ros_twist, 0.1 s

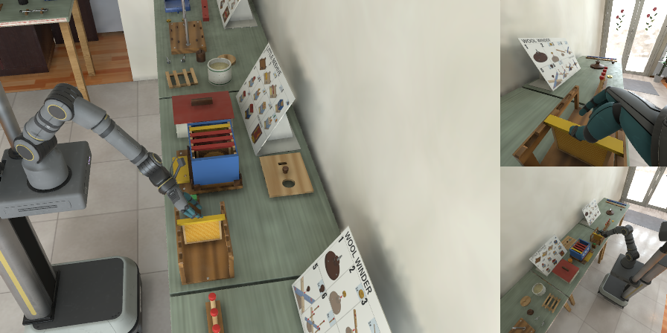R 558 -250 158, 68 0 -73, 1 -100 0, 14, tips 13 21 105, 13 58 106, 5 37 62. Base. Camera 552 -1316 1350, 12 72 -69, 99 -16 0

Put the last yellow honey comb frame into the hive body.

twist: {linear: {x: 0.000, y: 0.000, z: 0.000}, angular: {x: 0.00, y: 0.00, z: 0.00}}
gripper: {position: 0.013}
thumb: {thumb_x: 0.000, thumb_y: 0.000, thumb_z: 0.000}
index: {index_x: 0.000, index_y: 0.000, index_z: 0.000}
middle: {middle_x: 0.000, middle_y: 0.000, middle_z: 0.000}
cmd_vel: {linear: {x: 0.000, y: 0.000}, angular: {z: 0.00}}
